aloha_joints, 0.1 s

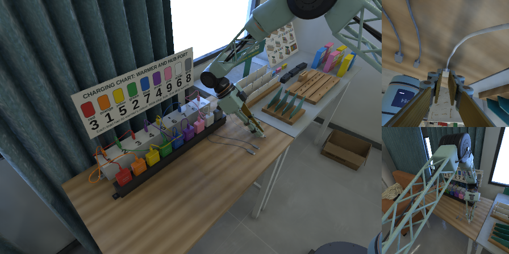R joints -4 59 84 -13 80 -13, 709 -31 37, -65 -26 -71, 40 -92 -2, 16. Torso joints 89. Camera 370 715 744, 55 -51 -66, -69 -72 -2
[-0.064, 1.038, 1.463, -0.226, 1.394, -0.224, 0.09, 0.089]

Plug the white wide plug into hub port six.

[-0.063, 0.959, 1.500, -0.207, 1.340, -0.317, 0.00, 0.090]
